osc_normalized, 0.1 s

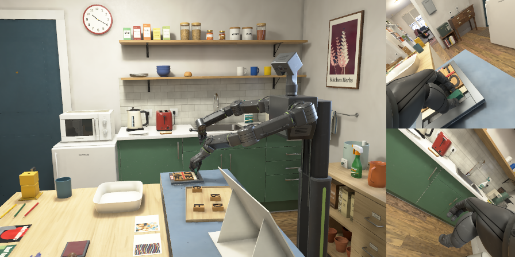R 455 -682 93, -4 -13 -99, -25 -96 14, 38, tips 13 14 104, 20 64 105, 5 64 105, -9 34 55, -18 33 50. L 586 -121 48, -1 -17 -99, -100 -1 1, 8, tips 12 -29 104, 20 -50 105, 5 -51 105, -9 -35 47, -18 -35 43. Base. Camera 877 1715 610, -15 -98 -16, -99 15 -1

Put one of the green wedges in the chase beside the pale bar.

[0.000, 0.000, 0.000, 0.000, 0.000, 0.000, 0.05, 0.000, 0.000, 0.000, 0.000, 0.000, 0.000, 0.000, 0.000, 0.000, 0.000, 0.000, 0.000, 0.000, 0.000, 0.000, 0.003, 0.009, -0.001, 0.000, 0.000, 0.000, 1.00, 0.000, 0.000, 0.000, 0.000, 0.000, 0.000, 0.000, 0.000, 0.000, 0.000, 0.000, 0.000, 0.000, 0.000, 0.000, 0.000, 0.000, 0.000]
